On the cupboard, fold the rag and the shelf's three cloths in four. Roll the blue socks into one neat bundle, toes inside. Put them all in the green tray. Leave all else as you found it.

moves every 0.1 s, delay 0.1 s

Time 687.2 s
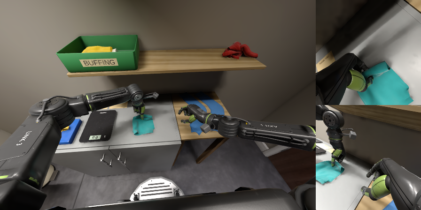C548 R532617336450583524474460588016t515525624i515569625m506543575r490540566l479539560e626561269 L474640347504589454507454412000t516460622i516444623m507455563r490457556l478458551e414569303

L499488493505500500500e491491498
L499486492506500500500
L499485492507500500500
L499485491507500500500
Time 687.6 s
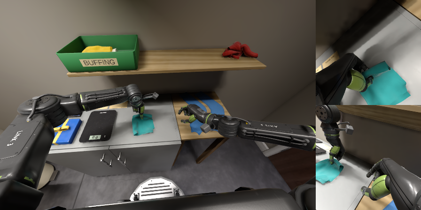C548 R532617336450583524474460588016t515525624i515569625m506543575r490540566l479539560e626561269 L474635345503592462507462408000t516460622i516444623m507455563r490457556l478458551e410566302

L498485491507500501500
L499484491506500501500
L499484490506500500500
L499484487507500500500
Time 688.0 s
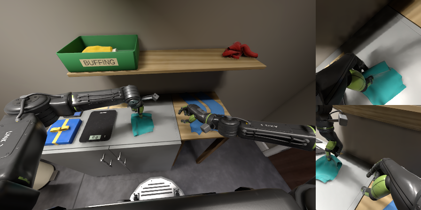C548 R532617336450583524474460588016t515525624i515569625m506543575r490540566l479539560e626561270 L474629342503596471508470405000t516460622i516444623m507455563r490457556l478458551e406563300

L498484486507500501500
L498484486507500501500
L498484487507500500500
L498483488506500500500e494491497
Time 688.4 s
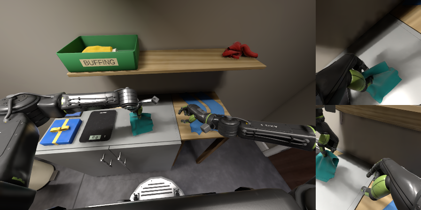C548 R532617336450583524474460588016t515525624i515569625m506543575r490540566l479539560e626561270 L473622337502598483508483402000t516460622i516444623m507455563r490457556l478458551e402560298

L497482490506500501500e495488498
L496482492505500501500
L495481494505500500500
L493480494506500500500
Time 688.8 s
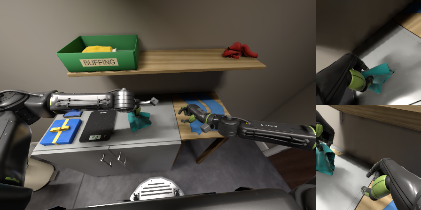C548 R532617336450583524474460588016t515525624i515569625m506543575r490540566l479539560e626561270 L472614333501600492508492401000t516460622i516444623m507455563r490457556l478458551e399556297

L493479494506500501500
L493479495505500501500
L492480496505500500500
L492482496505500500500
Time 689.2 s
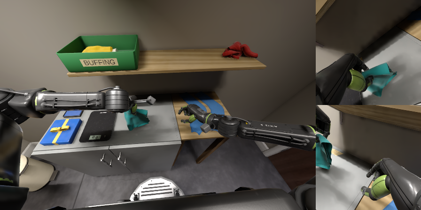C548 R532617336450583524474460588016t515525624i515569625m506543575r490540566l479539560e626561270 L470606332500600500508500400000t516460622i516444623m507455563r490457556l478458551e396552295

L494485496504500500500
L495488497503500500500
L496492497
L498496498
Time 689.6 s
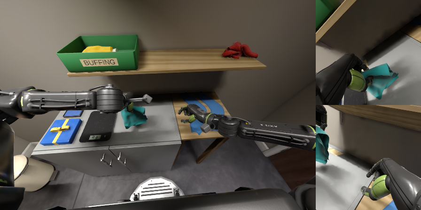C548 R532617336450583524474460588016t515525624i515569625m506543575r490540566l479539560e626561270 L467599331500600506508506401000t516460622i516444623m507455563r490457556l478458551e393550293

hold
hold
hold
hold
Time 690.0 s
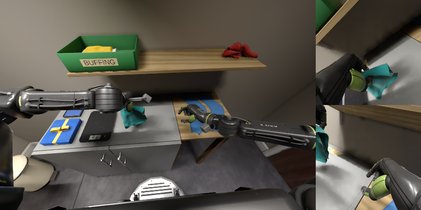C548 R532617336450583524474460588016t515525624i515569625m506543575r490540566l479539560e626561270 L467599331500600506508506401000t516460622i516444623m507455563r490457556l478458551e393549292

hold
hold
hold
hold
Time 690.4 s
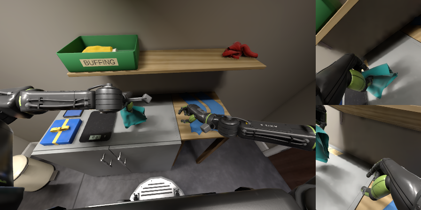C548 R532617336450583524474460588016t515525624i515569625m506543575r490540566l479539560e626561270 L467599331500600506508506401000t516460622i516444623m507455563r490457556l478458551e393549292

hold
L497496499501500501500
L494492499502500501500
L491487500503500500500e493491493
L487483500503500500500
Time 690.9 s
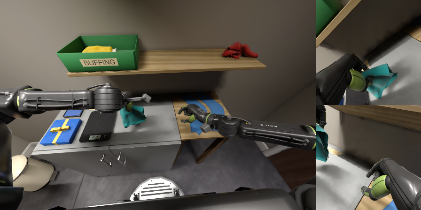C548 R532617336450583524474460588016t515525624i515569625m506543575r490540566l479539560e626561270 L466598331499600507508507401000t516460622i516444623m507455563r490457556l478458551e392549292

L484478500504500500500
L482475501505500500500
L480472502505500501500
L479470501504500501500
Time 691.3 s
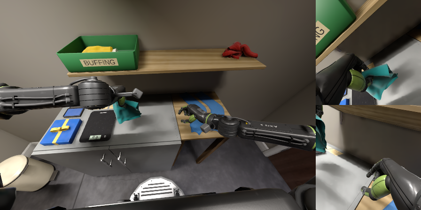C548 R532617336450583524474460588016t515525624i515569625m506543575r490540566l479539560e626561270 L459589332499599514508514401000t516460622i516444623m507455563r490457556l478458551e386545286

L480470501504500501500
L481471501503500500500
L483471502502500500500e489489483
L485472502502500500500
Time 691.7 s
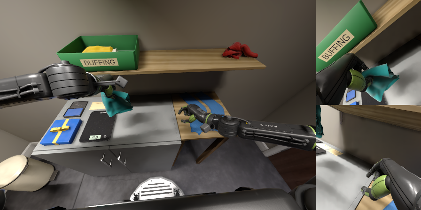C548 R532617336450583524474460588016t515525624i515569625m506543575r490540566l479539560e626561270 L451576333498598519508520402000t516460622i516444623m507455563r490457556l478458551e380541278

L486473501
L488473501
L488472502499500500500
L488470502498500500500
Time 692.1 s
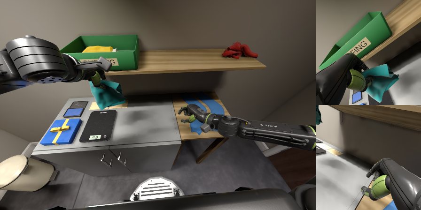C548 R532617336450583524474460588016t515525624i515569625m506543575r490540566l479539560e626561270 L445564335498598521508521403000t516460622i516444623m507455563r490457556l478458551e378537272

L488468501498500500500
L489467501498500500500
L489467502498500500500e502487497
L489468502498500500500e503487498
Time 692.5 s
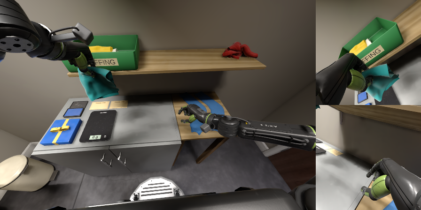C548 R532617336450583524474460588016t515525624i515569625m506543575r490540566l479539560e626561270 L440553336498598518508519402000t516460622i516444623m507455563r490457556l478458551e377533271

L490469501498500500500e504488500
L491471501498500500500e505488501
L491473501498500500500
L492476501498500500500
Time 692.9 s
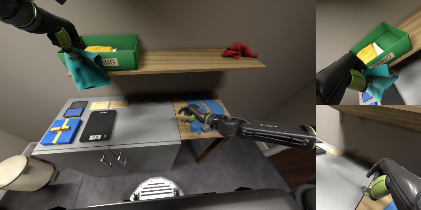C548 R532617336450583524474460588016t515525624i515569625m506543575r490540566l479539560e626561270 L435538337499599515508515401000t516460622i516444623m507455563r490457556l478458551e379527270

L493480501498500500500
L495483500
L497487499499500500500
L498492499
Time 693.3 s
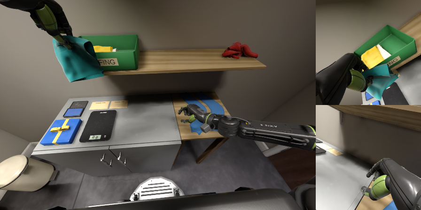C548 R532617336450583524474460588016t515525624i515569625m506543575r490540566l479539560e626561270 L432529338499599512507512401000t516460622i516444623m507455563r490457556l478458551e381523271

L498496499
L499498499
hold
hold
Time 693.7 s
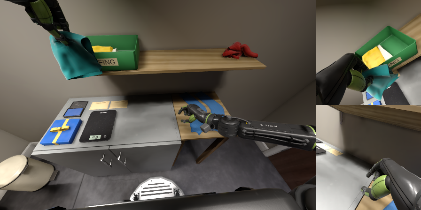C548 R532617336450583524474460588016t515525624i515569625m506543575r490540566l479539560e626561270 L431527338499599511507511401000t516460622i516444623m507455563r490457556l478458551e382523271

hold
hold
hold
hold
